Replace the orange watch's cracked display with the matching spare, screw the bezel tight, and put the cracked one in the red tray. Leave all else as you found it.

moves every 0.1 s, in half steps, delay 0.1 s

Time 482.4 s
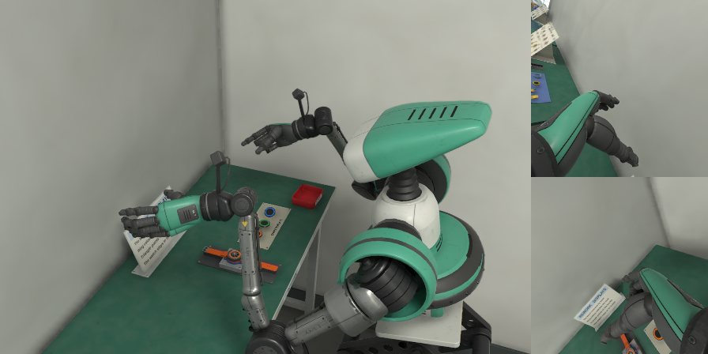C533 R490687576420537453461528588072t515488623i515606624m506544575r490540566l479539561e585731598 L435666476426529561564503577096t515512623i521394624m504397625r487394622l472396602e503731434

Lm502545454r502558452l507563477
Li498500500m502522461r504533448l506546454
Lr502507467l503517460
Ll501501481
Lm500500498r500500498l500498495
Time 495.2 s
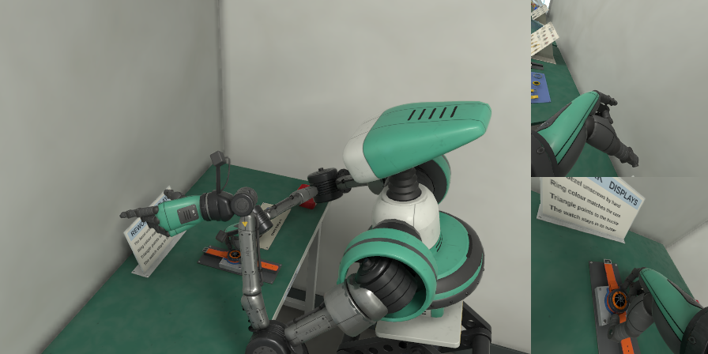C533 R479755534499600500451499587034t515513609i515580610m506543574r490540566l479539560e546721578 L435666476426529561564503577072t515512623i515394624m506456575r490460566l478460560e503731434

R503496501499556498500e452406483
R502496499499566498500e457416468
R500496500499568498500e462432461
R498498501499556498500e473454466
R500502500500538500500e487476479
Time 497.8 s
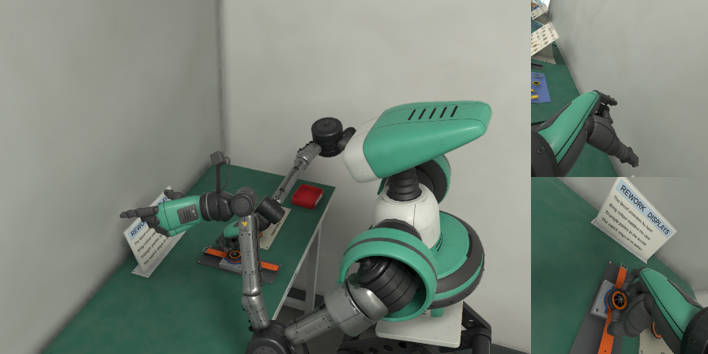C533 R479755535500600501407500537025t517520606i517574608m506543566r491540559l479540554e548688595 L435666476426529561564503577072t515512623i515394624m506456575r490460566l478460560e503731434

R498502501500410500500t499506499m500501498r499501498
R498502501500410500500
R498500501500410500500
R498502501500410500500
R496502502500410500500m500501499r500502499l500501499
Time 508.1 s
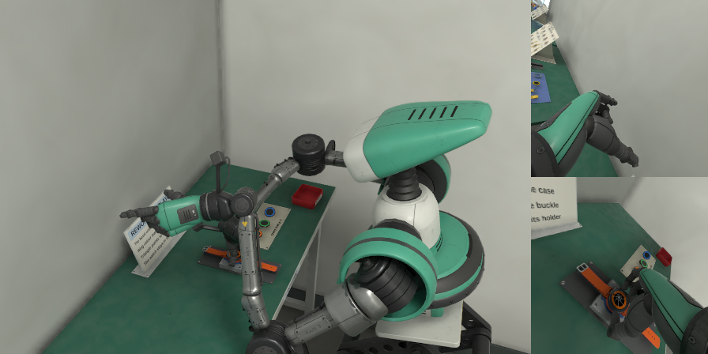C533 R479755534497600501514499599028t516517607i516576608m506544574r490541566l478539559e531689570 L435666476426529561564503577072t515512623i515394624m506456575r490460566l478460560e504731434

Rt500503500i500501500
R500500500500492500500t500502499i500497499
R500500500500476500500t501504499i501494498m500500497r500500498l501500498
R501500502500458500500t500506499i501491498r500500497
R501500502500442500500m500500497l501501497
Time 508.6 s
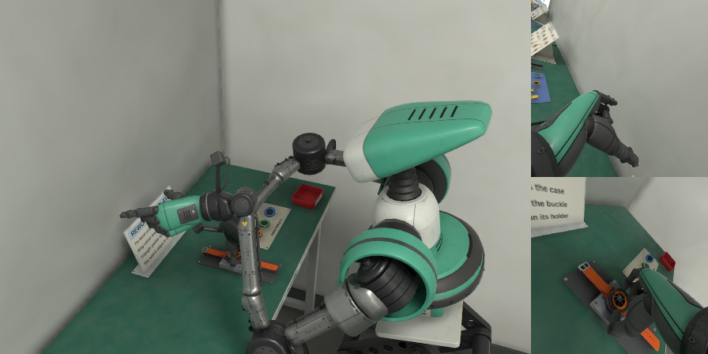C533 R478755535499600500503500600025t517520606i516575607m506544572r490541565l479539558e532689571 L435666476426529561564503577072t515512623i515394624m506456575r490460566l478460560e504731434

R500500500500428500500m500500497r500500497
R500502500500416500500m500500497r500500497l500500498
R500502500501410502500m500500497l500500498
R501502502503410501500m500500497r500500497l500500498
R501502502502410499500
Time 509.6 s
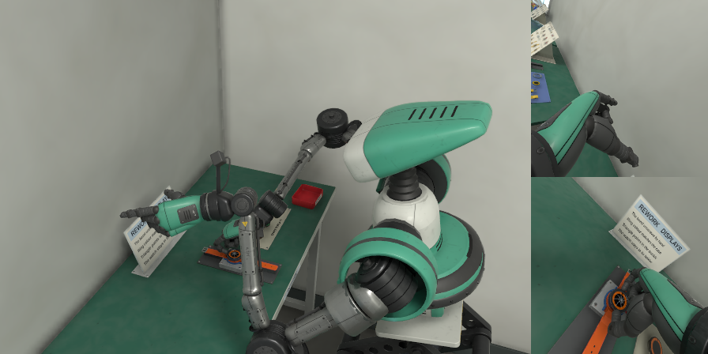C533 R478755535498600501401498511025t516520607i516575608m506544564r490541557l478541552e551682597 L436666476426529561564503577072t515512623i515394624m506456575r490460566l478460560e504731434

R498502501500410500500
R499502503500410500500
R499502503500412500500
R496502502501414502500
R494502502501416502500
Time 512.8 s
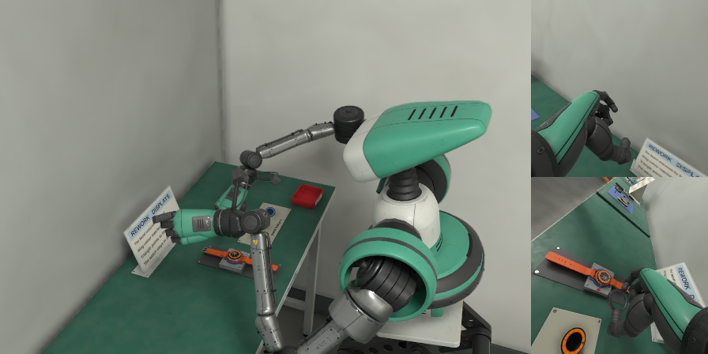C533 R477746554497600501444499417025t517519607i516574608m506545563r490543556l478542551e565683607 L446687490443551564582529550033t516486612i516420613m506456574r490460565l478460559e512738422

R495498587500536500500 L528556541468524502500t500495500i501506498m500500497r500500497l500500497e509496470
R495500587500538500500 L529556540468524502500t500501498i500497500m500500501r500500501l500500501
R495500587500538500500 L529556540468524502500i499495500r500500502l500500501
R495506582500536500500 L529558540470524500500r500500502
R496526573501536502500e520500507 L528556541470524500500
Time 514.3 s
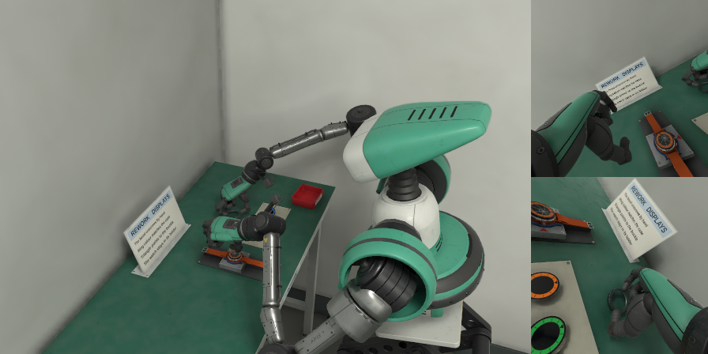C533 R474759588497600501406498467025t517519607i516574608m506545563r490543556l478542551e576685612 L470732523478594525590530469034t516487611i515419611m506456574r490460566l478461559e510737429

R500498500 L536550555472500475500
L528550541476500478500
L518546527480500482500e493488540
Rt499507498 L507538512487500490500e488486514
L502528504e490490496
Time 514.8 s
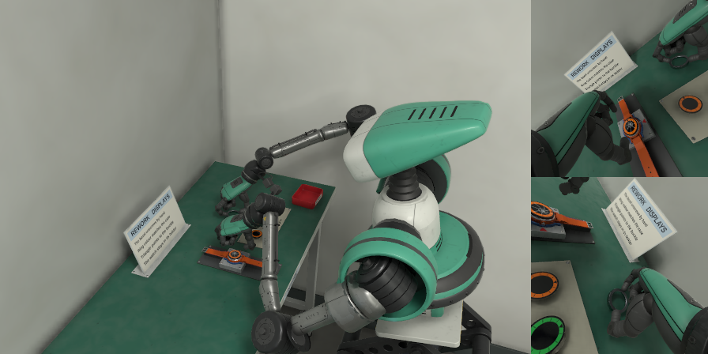C533 R474759589497600501406498467025t517519607i516574608m506545563r490543556l478542551e576685612 L478745534498600502594503466034t516487611i515419611m506456574r490460566l478461559e508735447

L499514498499500498500
hold
L500498500
hold
hold
R500502500
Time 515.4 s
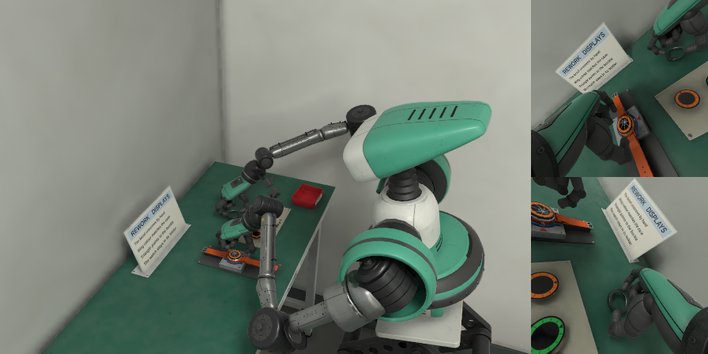C533 R474759589497600501406498467025t516520607i516574608m506545563r490543556l478542551e576685612 L478749535500600500594500466034t516487611i515419611m506456574r490460566l478461559e506734447

R502504499
R501506497
R501506497
R500508500
R500510500
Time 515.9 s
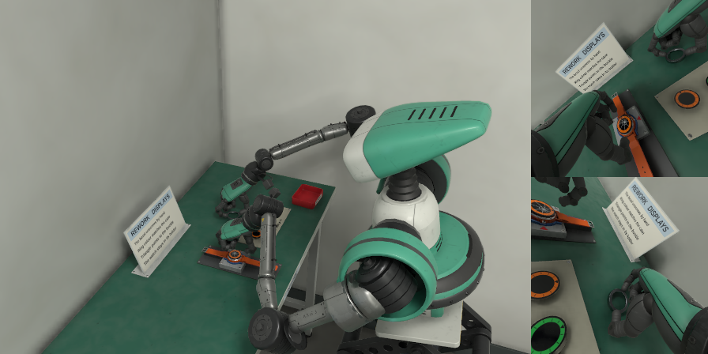C533 R474761588497600501406498467025t516520607i516574608m506545563r490543556l478542551e576686612 L478749535500600500594500466034t516487611i515419611m506456574r490460566l478461559e506734447

R500512500
R500510500
R500498500
hold
R500498500
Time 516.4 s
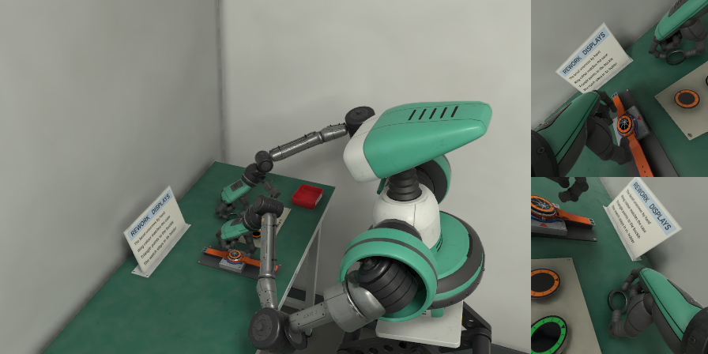C533 R474762588497600501406498467025t516520607i516574608m506545563r490543556l478542551e575687611 L478749535500600500594500466034t516487611i515419611m506456574r490460566l478461559e506734447

hold
hold
hold
L497510499
R501498502t500503499i500497499 L496520500
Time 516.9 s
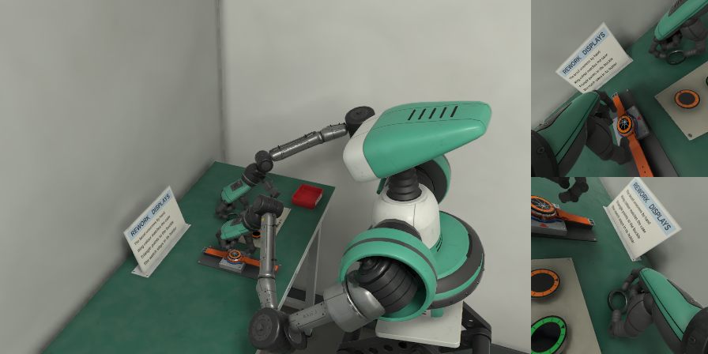C533 R474762588497600501406498467025t516520607i516574608m506545563r490543556l478542551e575686611 L478749535500600500594500466034t516487611i515419611m506456574r490460566l478461559e506734447

R500492500t500499500i500501500 L495524498
R502482499t499499500 L496518500
R502472499t499498501i500502500 L497510499
R500464500t499494504i499506503m500499504r500499502l501498502
R500462500t500495503m500498507r500498506l500499503
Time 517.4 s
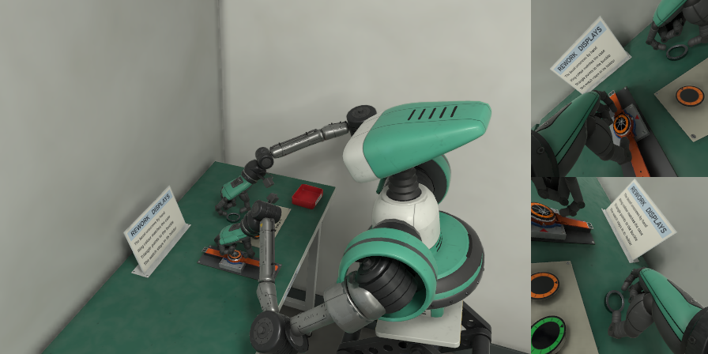C533 R474758589497600501406497467028t515518607i516576608m506545563r490543556l478542551e576686612 L477754535500600500594500466034t516487611i515419611m506456574r490460566l478461559e507735446

R501466497m500498507r500499505l500498506 L500500500
R502480499m500500506r500499503
R500492500t500499500m500501505r500500502l500500503
Rr500500502l501500502
hold
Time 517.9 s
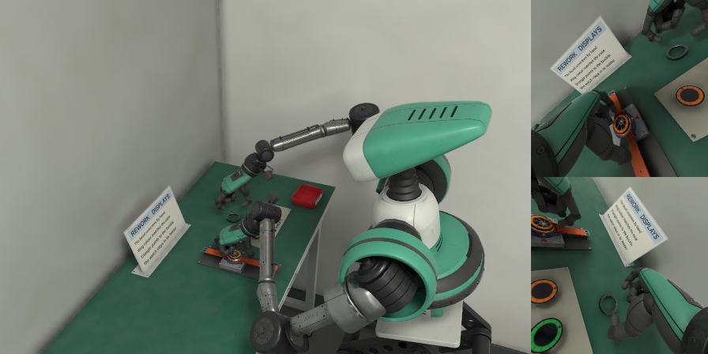C533 R474753588497600501406498467034t515513610i515580611m506543573r490541562l478540558e578684612 L477754535500600500594500466034t516487611i515419611m506456574r490460566l478461559e507735446

Rr500500502
Rl500500501 L500500500
Rr500500502 L500502500
Rr500499501 L500506500
Rr500499501 L500510500
L500510500
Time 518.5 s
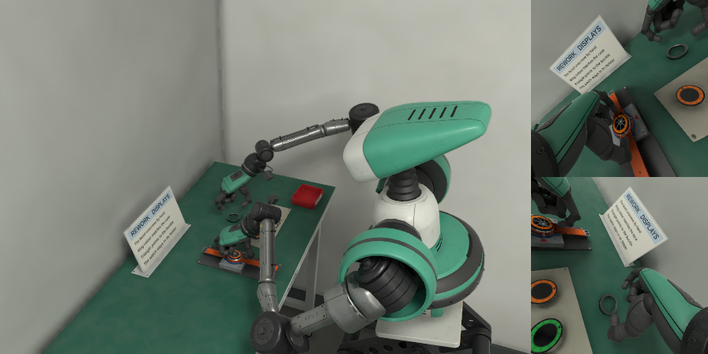C533 R474753588497600501406498467034t515513610i515580611m506544574r490541565l478539559e578684612 L477755535500600500594500466034t516487611i515419611m506456574r490460566l478461559e507735446

L500500500
hold
Li500500501
hold
hold
hold
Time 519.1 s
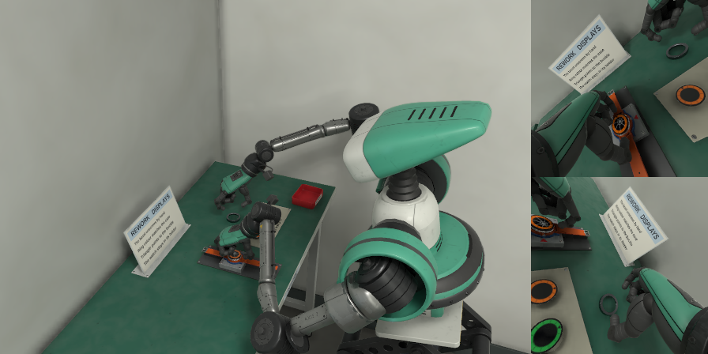C533 R474753588497600501406498467034t515513610i515580611m506544574r490540566l479539559e578684612 L477755535500600500594500466034t515487611i515419612m506456574r490460566l478461559e508735446

L502500499t499500499i500500499
Lt500495496i501506496
L503500501t502489496i502511496
Lt502489497i502511498
Lt501494499i501506500
Lt500501500i500501500
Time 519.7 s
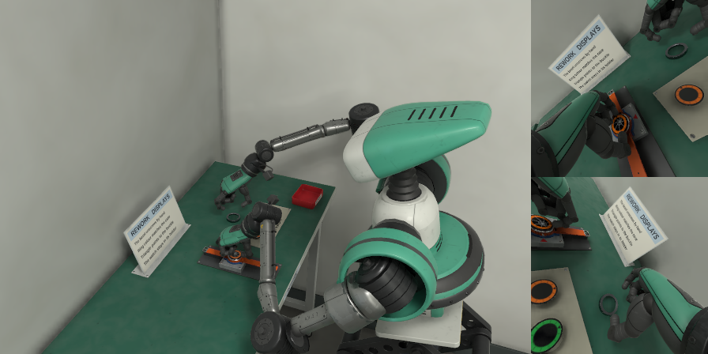C533 R474753588497600501406498467034t515513610i515580611m506544574r490540566l479539559e578684612 L477755535500600500594500466020t517478607i517429608m506456574r490460566l478461559e508735446

Lt499502499i500503499m500500499
Lt500499499i501505498m500500497r500500497l501500498
Lt500499499i501504498
Lt501495499i501506498m500500497r500500497l501500497
Lm500500497r500500497
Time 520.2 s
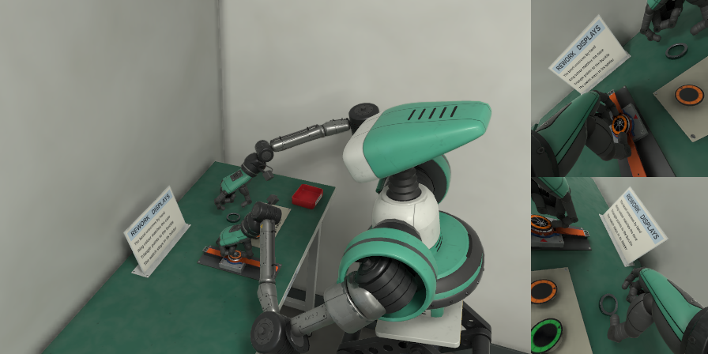C533 R474753588497600501406498467034t515513610i515580611m506544574r490540566l479539559e578684612 L477755535500600500594500466021t516479607i517430608m506456571r490460563l479461557e508735446

Lm500500497r500500497l500500498
Lt500496498m500500497r500500497l500500498
Lm500500497r500500497l500499498
hold
Lm500500497r500499498l500499498
L500494500
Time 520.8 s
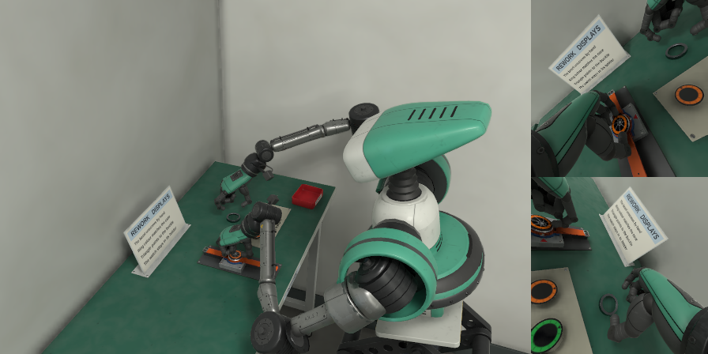C533 R474753588497600501406498467034t515513610i515580611m506544574r490540566l479539559e578684612 L477755535500600500594500466020t517479607i517430608m506456566r491460559l479460554e508735446

L500490500
L500490500m500499498r499499499l500499498
hold
hold
Lr500499499
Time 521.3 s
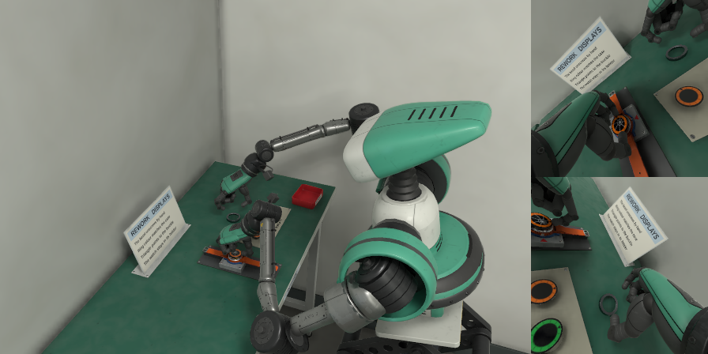C533 R474753588497600501406498467034t515513610i515580611m506544574r490540566l479539559e578684612 L477754535500600500594500466021t517479607i517430608m506455563r490459557l478458551e507735446

Rt501503497i501497497 L500496500
Rt500502500i500498500 L500480500
R501498497500502500500t500505499i500495498m500500498r500500498l500500498 L501460497501500502500
R510496487500510500500t500501500i500500499m500500501r499500500l501500500 L498436484503502507500
R522494474500520500500t500503499i500498499m500500499r500500499l500500499 L494424466505502513500
R531492461499528498500t501506497i501495497m500500497r500501498l500500498 L486436434506502515500
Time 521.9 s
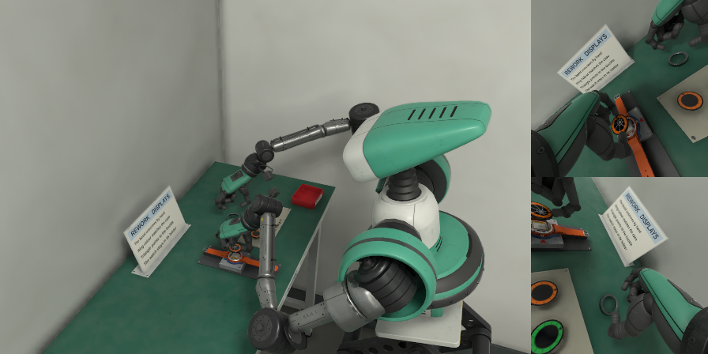C533 R474752588497600501405498469028t515517608i516576608m506544573r490540565l479539558e578683612 L477746534498600501594502465021t517479607i517430608m506455563r490458556l478458551e506733446

R535492455499532498500t500499498i500501499m500500501r500500501l500500501 L479460407507502517500e495496405
R537492454499534498500t500497499m500500502 L474482391507502517500e506498378
R535492453499536498500 L473488388507502517500
R535492455497536499500 L473490388507502517500
R535492453497536499500 L474490390508502518500
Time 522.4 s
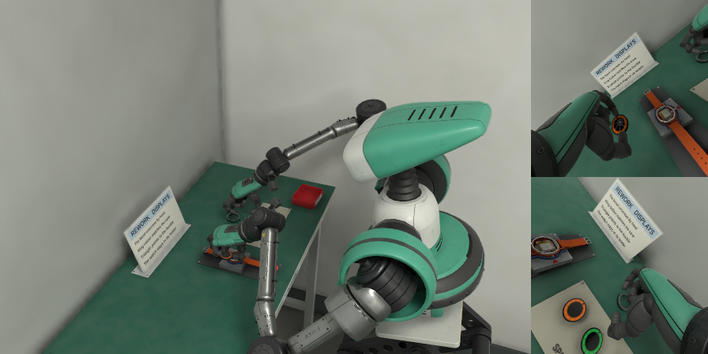C533 R483751577498600501400498497029t516516607i516577607m506544574r490540566l479539560e583681613 L471736511483598507592518464021t517479607i517430608m506455563r490458556l478458551e506732422

R537494454499536498500 L474492391508502518500
R535500455499536498500e481496495 L477492397507502517500e556440369
R530510462499532498500e476498495 L481492417504502514500e546432392
R523520471499528498500e474502494 L485494439502500510500
R513526484499522498500 L489498459502500506500
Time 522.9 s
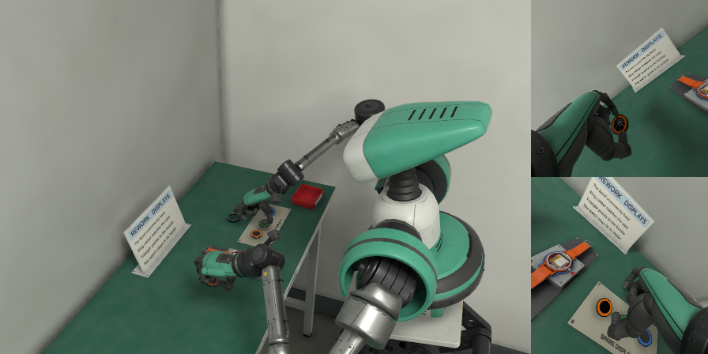C533 R492750566499600501404498528030t516516607i516578607m506544574r490540566l479539560e581681613 L465734485469594514587534464021t517479607i517430608m506455563r490458556l478458551e519721389

R504524494500516500500 L492498471502500504500
R502516499500510500500 L496498484
hold
hold
hold
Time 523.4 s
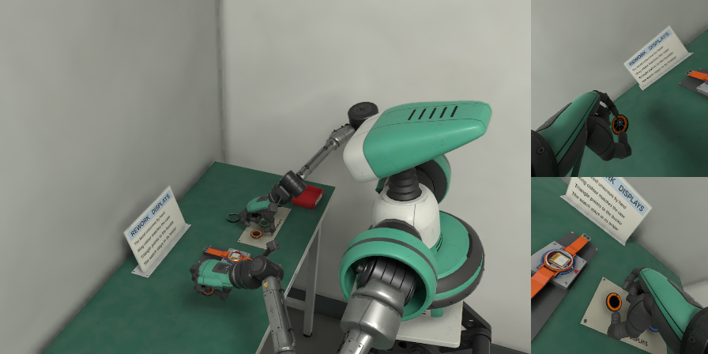C533 R494755564499600500408499540030t516516607i516578607m506544574r490540566l479539560e577683612 L463733479466593515585537464021t517479607i517430608m506455563r490458556l478458551e523712381

R500506500
R497512499499500498500 Lt498496498i501507498r500499499
R497518499
R497516499
R500514500
R500512500
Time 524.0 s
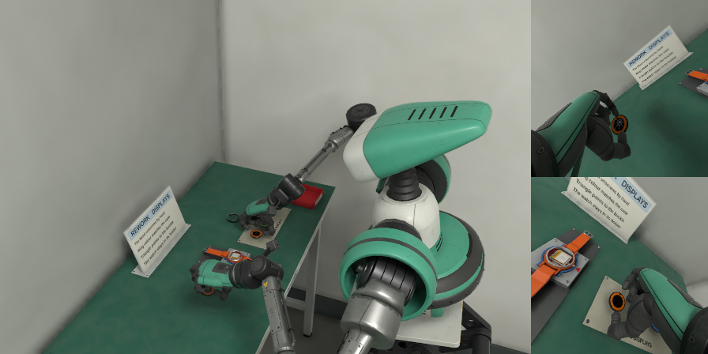C533 R493758564500600500408500540030t516516607i516578607m506544574r490540566l479539560e576684611 L463733479466593514586537464021t516478607i517430609m506455563r490457556l478458550e523713381

hold
hold
hold
Rt500502499i500497500
R501500502t501508500i501492501
Rt501505500i500499500
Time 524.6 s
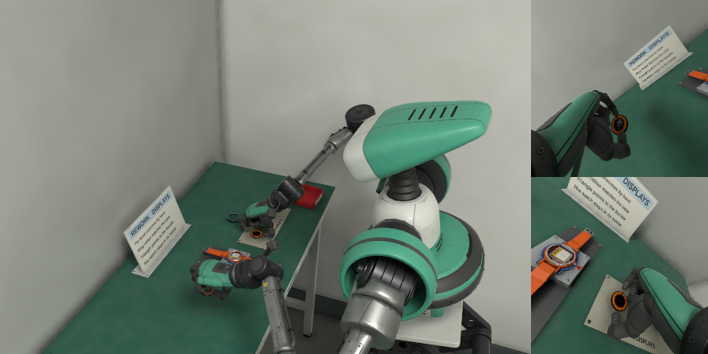C533 R493759564500600500408500540029t516517607i516577607m506544574r490540566l479539560e575685611 L463733479466593514586537464021t516478607i517430609m506455563r490457556l478458550e523713381

Rt500503499i500498499m500500498r500500499l500500499
Rt500501500i500496500m499500500r500500501l501500500
Rm500500501r500500501
Rt501501500i501495500m500500501
Ri500499499r500500499
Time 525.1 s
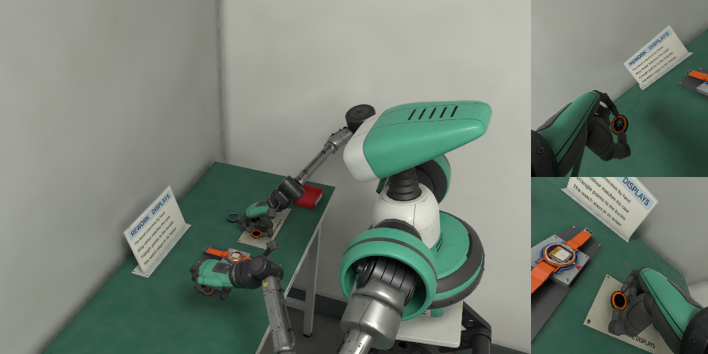C533 R493760564500600500408500540021t516522607i517571608m506544574r490540566l479539560e576685611 L463733479466593514586537464021t516478607i517430609m506455563r490457556l478458550e523713381

Rt500504498i500497498m500500497r500500497l500500498
Rt500505498
Rt500505499i501495499m500500497r500500497l500500497
Ri501494498m500500497r500500497
R500498500m500500497r500500497l501500498
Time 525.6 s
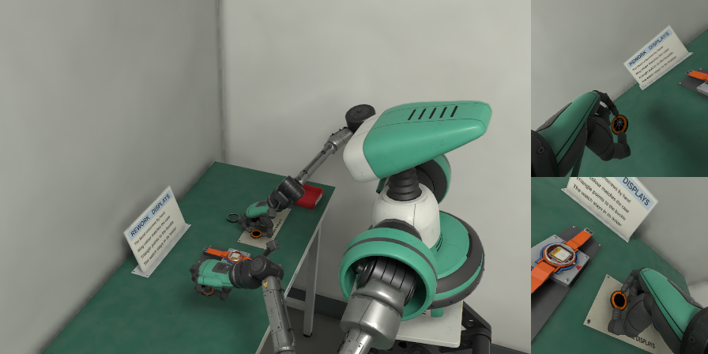C533 R493760564500600500408500540020t517523606i517571608m506544571r490540564l479539557e576685611 L463733479466593514586537464021t516478607i517430609m506455563r490457556l478458550e523713381

R500488500m500500497r500500497l501501498
R500476500
R499458498m500500497r500500497l500500498 Lt501496498
R497446493500498500500e502476499
R483442468500496500500m500500497r500501497l500500498e474470489
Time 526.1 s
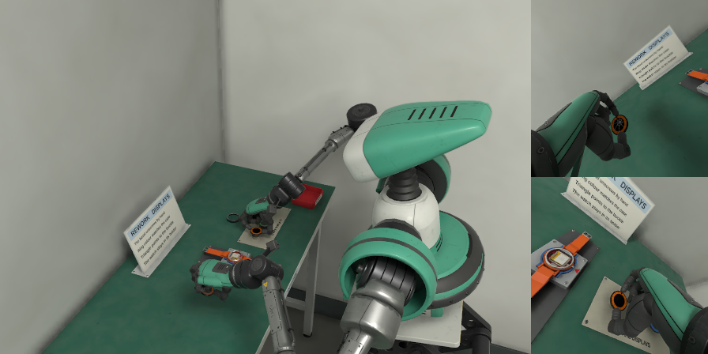C533 R493755564500600500408500540020t517522607i517571608m506544567r490540560l479540554e576684612 L463733479466593514586537464021t516478607i517430609m506455563r490457556l478458550e523713381

R468450439
R457470418499496498500m500501498l500501498 L499500498
R451488408499496498500
R450502406500496500500m500501499r499502499l500501499e408496445
R456508414501496502500e417498441
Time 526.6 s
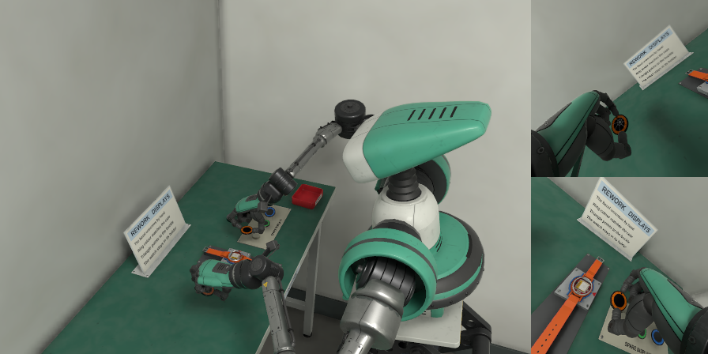C533 R485745549501600500407501537021t517522607i517571608m506545564r490541557l478541551e562679605 L463733479466593514586537464021t517478607i517430609m506455563r490457556l478458550e523713381

R470520439
R483532464500498500500
R492532486
R497526497
R500514500
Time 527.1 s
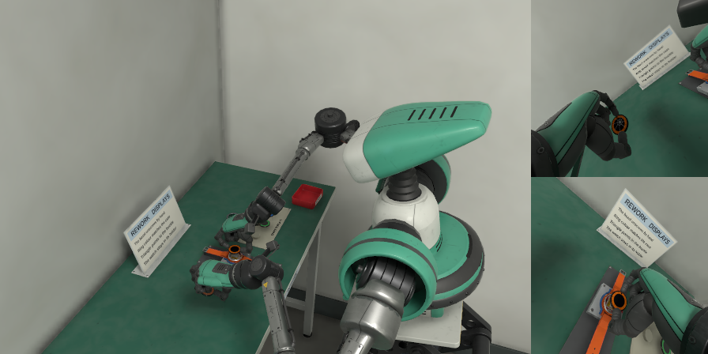C533 R478751535501600500406500535021t517522607i517571608m506545563r490542556l478541551e548681595 L463733479466593514586537464021t517478607i517430609m506455563r490457556l478458550e523713381

hold
hold
R503504501
R503508501500504500500
R503508501
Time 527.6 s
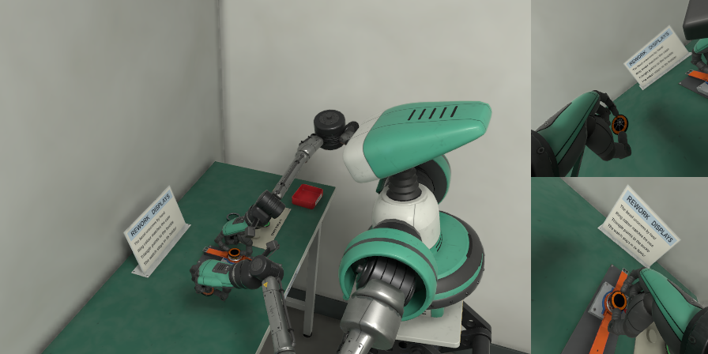C533 R478753535500600500406500535021t517522607i517571608m506545563r490542556l478541551e548682595 L463733479466593514586537464021t517478607i517430609m506455563r490457556l478458550e523712381

R502508499
R500506500
R500506500
hold
R500502500
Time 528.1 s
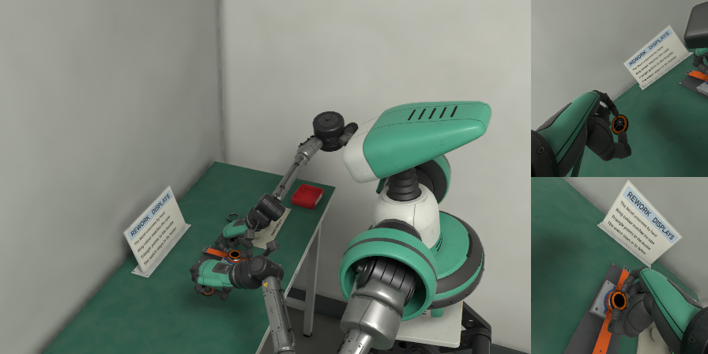C533 R479755535500600500407500536021t517522607i517571608m506545563r490542556l478541551e548683595 L463733479466593514586537464021t517478607i517430609m506455563r490457556l478458550e523712381

R500502500
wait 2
Rt499503499i500497499
Rt500500501i500499500 Lt499497499i501507497
Rt500499500i500501500
Rt500498500i500502500
Rt500497500i500503500
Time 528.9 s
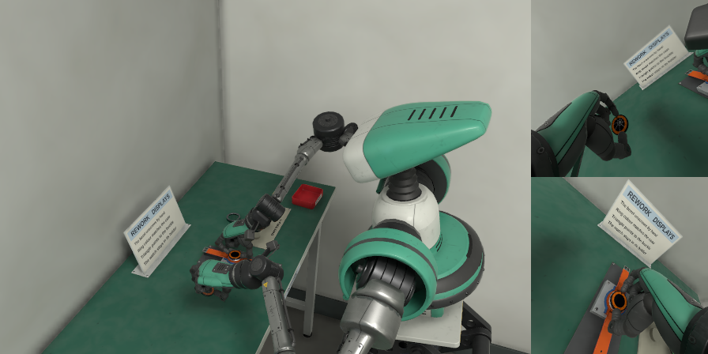C533 R478756535500600500407500536022t517522607i517571607m506545563r490542556l478541551e548684595 L463733479466593514586537464021t516479607i517430608m506455563r490457556l478458550e523713381

Rt499495500i499505500m500499503r500499502l500499501
Rm500499506r501497503l501497503
Rt500498500m500498507r500499506l501498505
Rm500500506r500499504
Rm500500505r500500503l500500502
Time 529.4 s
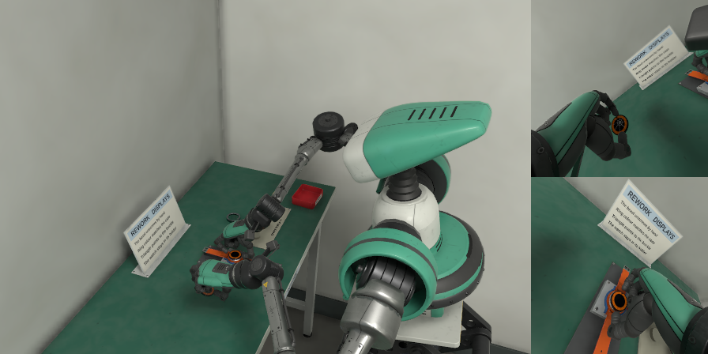C533 R478756535500600500407500536028t516517607i516576607m506543570r490540561l479539555e548684595 L463733479466593514586537464021t516479607i517430608m506455563r490457556l478458550e523712381

R502498499r500500502l500500502
R502496499m500500502r500500502
R500490500r500500502
R500482500r500500502l501500502
R500472500r500500502
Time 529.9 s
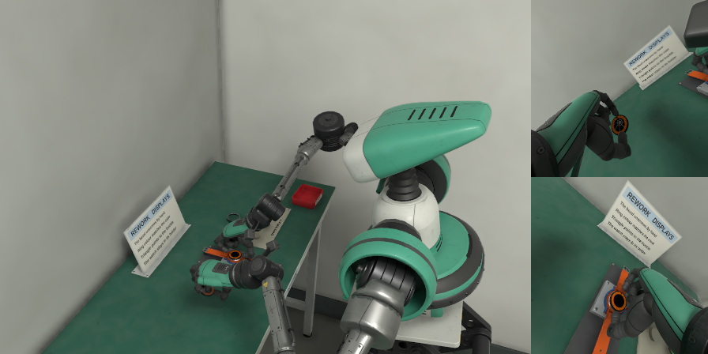C533 R479754535500600500407500536029t516517607i516576607m506544574r490540564l478539558e548683595 L463733479466593514586537464021t516479607i517430608m506455563r490457556l478458550e523712381

R500464500e503478501
R500460500l500500501e506476504
R502464499e505480502
R502474499
hold
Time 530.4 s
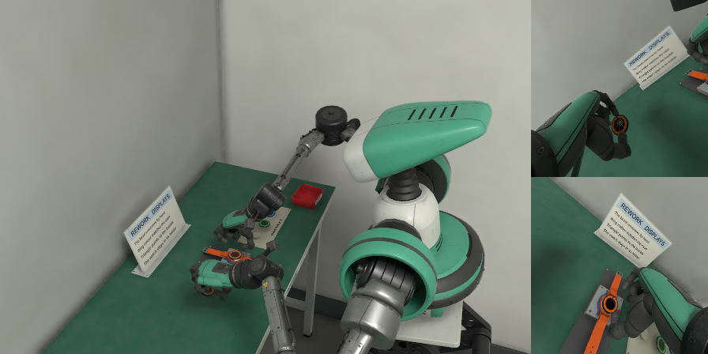C533 R479746535500600500407500536029t516517607i516576607m506544574r490540566l479539560e549679595 L463733479466593514586537464021t516479607i517430608m506455563r490457556l478458550e523712381

hold
hold
R498498516500494500500t499496503i499504504
R496498536500488500500
R496500562498480501500
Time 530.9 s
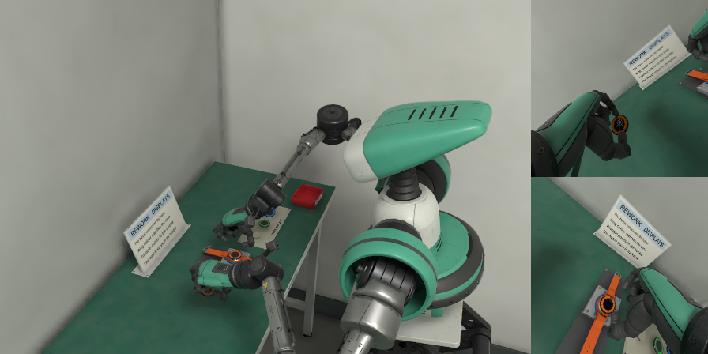C533 R478745537500600501406500534032t516515609i515579610m506544574r490540566l479539560e550678596 L463733479466593515586537464021t516479607i517430608m506455563r490457556l478458550e523712381

R494500580498474501500
R494500596501470502500e574500547
R493500603501468502500e573498541
R494498604500466500500e571502536
R492498605498464501500e561504527
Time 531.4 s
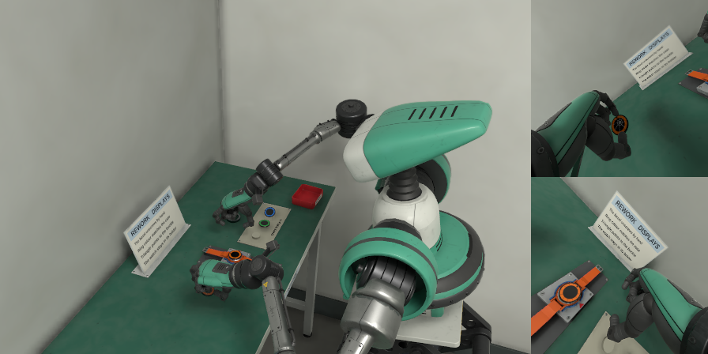C533 R476745559500600500400500510035t516513610i515580611m506544574r490540566l479539560e566679607 L463733479466593515586537464021t516479607i517430608m506455563r490457556l478458550e523712381

R492500605501464502500
R493506603501466502500
R494524591501468502500
R494542574501470502500
R497548545502476499500
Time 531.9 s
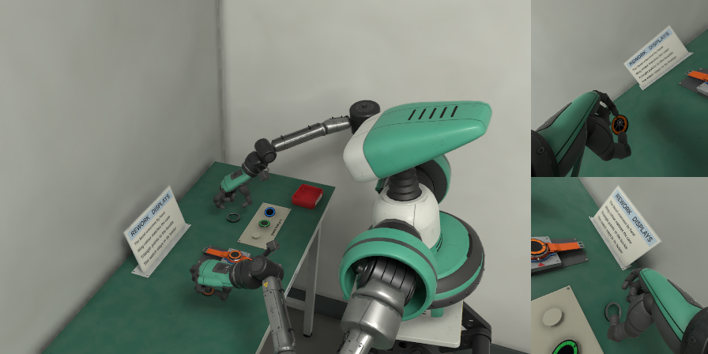C533 R474748584500600499402499480035t515513610i515580611m506544574r490540566l479539560e577681612 L463733479466593514586537464021t516479607i517430608m506455563r490457556l478458550e523712381

R500546520502482499500
R500536504500486500500
R500526500501490502500
hold
R502504499
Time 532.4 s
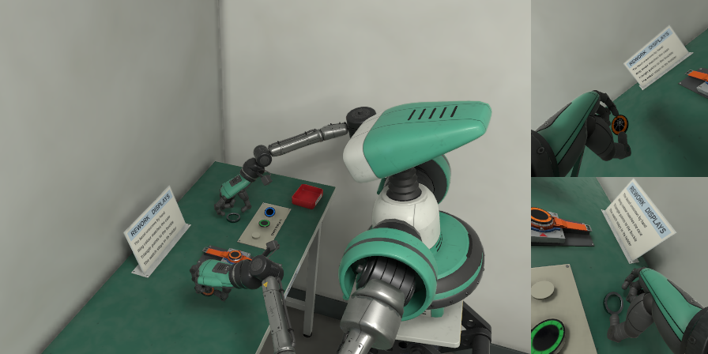C533 R474758588500600500406500467035t515513610i515580611m506544574r490540566l479539560e576687612 L463733479466593514586537464021t516479607i517430608m506455563r490457556l478458550e523712381

hold
Lt499496498
hold
R502504499
R503508501
R503512501499500498500
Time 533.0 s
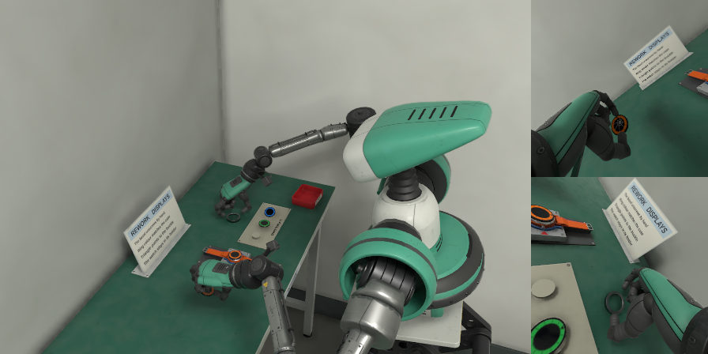C533 R474759588500600500406500467035t515513610i515580611m506544574r490540566l479539560e576687612 L463733479466593514586537464021t516479607i517430608m506455563r490457556l478458550e523712381

R501512502
R500512500
R500510500
hold
hold
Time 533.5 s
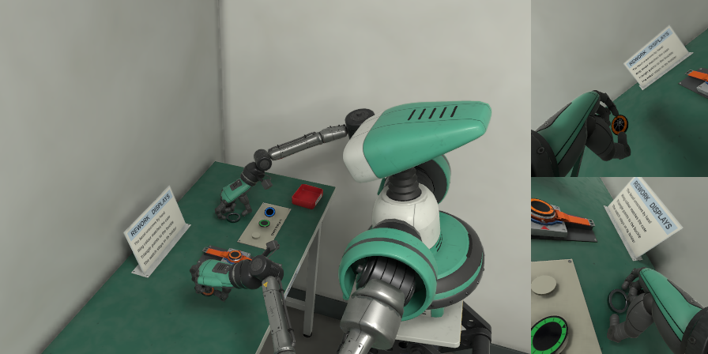C533 R474762588500600500406500467035t515513610i515580611m506544574r490540566l479539560e575688611 L463733479466593514586537464021t516479607i517430608m506455563r490457556l478458550e523712381

hold
R500500500
Re497494499
R500504500
R500506500
R502510499
R500500500
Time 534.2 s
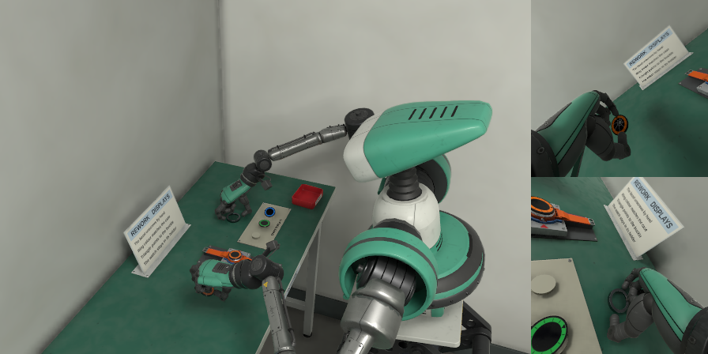C533 R474762588500600500406500467034t515513610i515580611m506544574r490540566l479539560e575688611 L463733479466593514586537464021t516479607i517430608m506455563r490457556l478458550e523712381

Ri500501500
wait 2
R502498499
hold
Rt500502498i500498498
R500502500t501505497i501495497
R500506500t501505497i501495497
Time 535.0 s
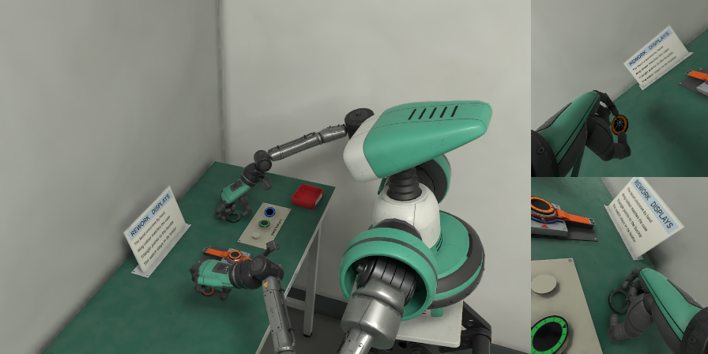C533 R474762588500600500406500467034t516513610i515580611m506544574r490540566l479539560e575688611 L463733479466593514586537464021t516479607i517430608m506455563r490457556l478458550e523712381

R500506500t501505498i501496498
Rt501505499i501496499
R500500500t500501500i500499500
Rt499503499i500496499m500500499r500500499l500501499
Rt500506498i501493498m500500497r500500497l501500497
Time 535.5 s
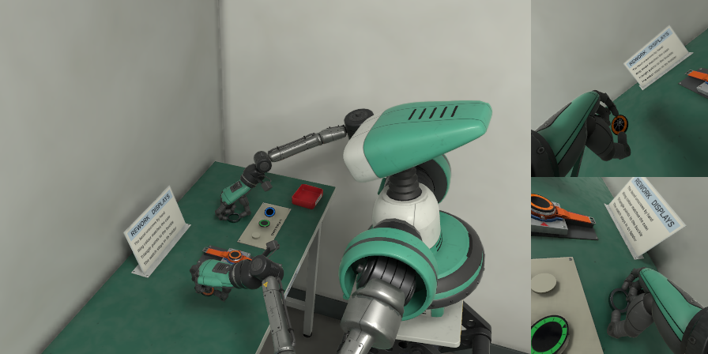C533 R474763588500600500406500467026t517519607i516576608m506544574r490540566l479539560e575688611 L463733479466593514586537464021t516479607i517430608m506455563r490457556l478458550e523712381

Rt500507498l501500497
Rt501507499i501493498m500500497r500500497l501500497
Rm500500497r500500497l501500497
Rm500500497r500500497
R502490499m500500497r500500497l500500498
